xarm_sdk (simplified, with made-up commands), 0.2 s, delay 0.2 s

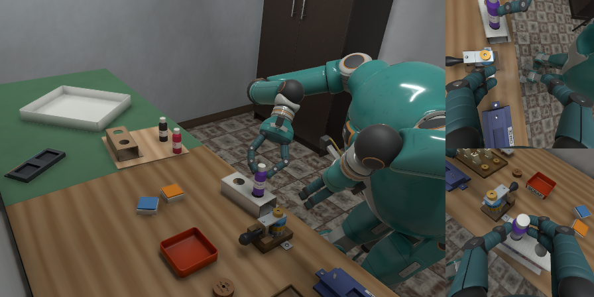R 429 106 118, 37 66 -65, 93 -31 20, 21, tips 0 -20 145, 12 19 147, -12 19 147. L 315 249 160, 3 -57 -82, -90 -37 23, 78, tips 0 48 145, 12 -47 147, -12 -47 147. Base. Camera 598 865 630, -7 -86 -51, -100 5 5
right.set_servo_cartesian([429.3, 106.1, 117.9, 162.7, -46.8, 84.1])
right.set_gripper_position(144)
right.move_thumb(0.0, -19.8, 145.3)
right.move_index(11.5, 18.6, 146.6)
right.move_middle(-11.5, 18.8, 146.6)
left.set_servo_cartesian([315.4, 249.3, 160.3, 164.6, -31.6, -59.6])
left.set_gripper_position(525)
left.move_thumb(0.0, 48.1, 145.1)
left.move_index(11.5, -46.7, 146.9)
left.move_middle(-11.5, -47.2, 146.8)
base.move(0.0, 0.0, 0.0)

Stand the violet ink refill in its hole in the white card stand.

right.set_servo_cartesian([429.5, 106.0, 110.6, 162.7, -46.8, 84.1])
right.set_gripper_position(44)
right.move_thumb(0.0, -10.9, 142.3)
right.move_index(11.5, 12.0, 144.6)
right.move_middle(-11.5, 12.1, 144.6)
left.set_servo_cartesian([315.3, 249.2, 160.3, 164.6, -31.6, -59.6])
left.set_gripper_position(521)
left.move_thumb(0.0, 48.1, 145.2)
left.move_index(11.5, -47.1, 146.9)
left.move_middle(-11.5, -46.8, 146.8)
base.move(0.0, -0.2, 0.0)
